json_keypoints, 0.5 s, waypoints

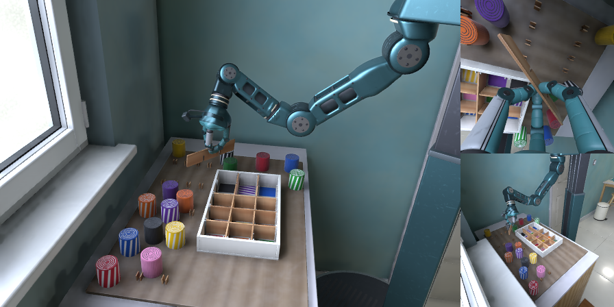R 522 293 143, 14 -5 -99, 32 -94 9, 0, tips 0 -6 151, 10 6 151, -5 3 151. Base. Camera -206 1130 707, 55 -70 -46, -78 -63 3
{"arm": {"points": [505.2, 298.2, 261.8, 519.2, 301.9, 142.2, 525.6, 283.1, 144.0], "thumb": [0.0, -6.0, 151.1], "index": [9.7, 5.6, 151.0], "middle": [-5.3, 3.0, 151.3]}, "base": [0.0, 0.0, 0.000]}

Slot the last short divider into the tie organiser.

{"arm": {"points": [424.2, 300.1, 249.5, 433.3, 315.8, 127.6, 419.4, 262.2, 132.4], "thumb": [0.0, 20.7, 131.9], "index": [-23.3, -13.8, 121.5], "middle": [27.2, -15.7, 119.8]}, "base": [-0.1, 0.0, 0.000]}
